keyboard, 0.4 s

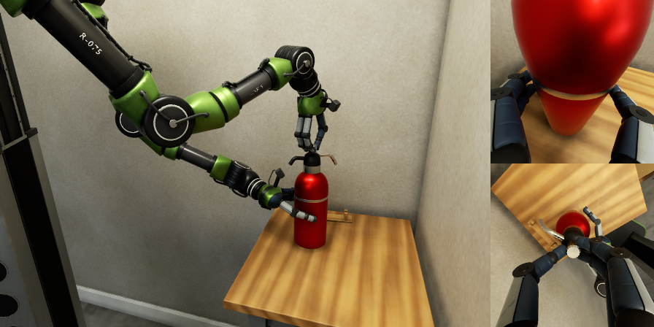R 174 255 853, 3 100 -4, -75 0 -67, 13, tips 0 -16 145, 12 14 146, -12 14 145. L 166 442 851, 94 34 -6, -6 -1 -100, 110, tips 0 64 146, 12 -63 147, -12 -63 147. Base. Camera 1333, -1 33 94, 100 4 0

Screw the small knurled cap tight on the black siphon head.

R> r1 z7 thumb 0 -9 1 index 0 9 1 middle 0 8 1 L> x34 thumb 0 -5 0 index 0 4 -1 middle 0 5 0
